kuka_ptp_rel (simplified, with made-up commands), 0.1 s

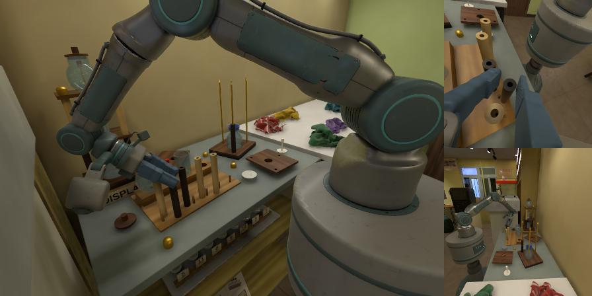R joints -64 56 79 -11 94 -11, 279 404 144, -14 -75 -64, -98 18 0, 33. Torso joints 197. Base. Camera -227 411 453, 87 -27 -41, -32 -95 -6

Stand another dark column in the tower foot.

PTP_REL {A1 0.09, A2 0.07, A3 -0.09, A4 -0.07, A5 0.00, A6 -0.07}
GRIP(29.7)
